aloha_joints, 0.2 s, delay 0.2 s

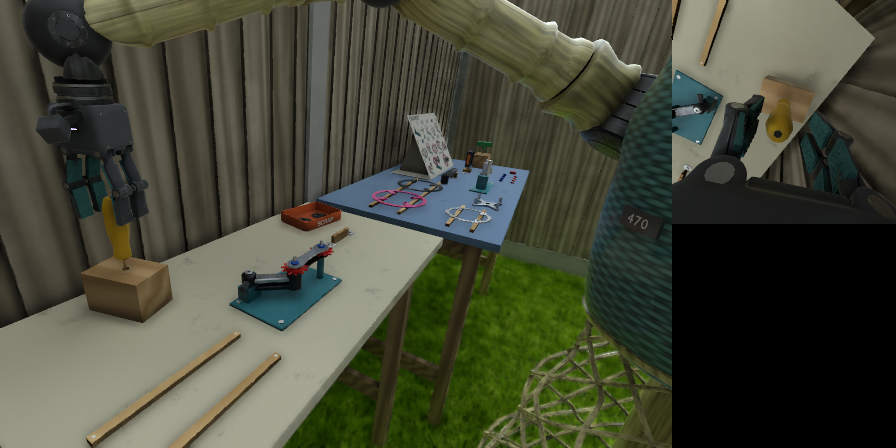R joints 118 10 40 64 -44 -70 -42, 936 -73 180, -1 -3 -100, 97 -26 -1, 60. Torso joints 594. Camera 609 415 369, -2 -93 -38, -100 0 6
[2.056, 0.172, 0.700, 1.121, -0.766, -1.229, -0.737, 0.54, 0.594]

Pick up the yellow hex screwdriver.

[2.036, 0.172, 0.695, 1.130, -0.778, -1.202, -0.729, 0.54, 0.594]
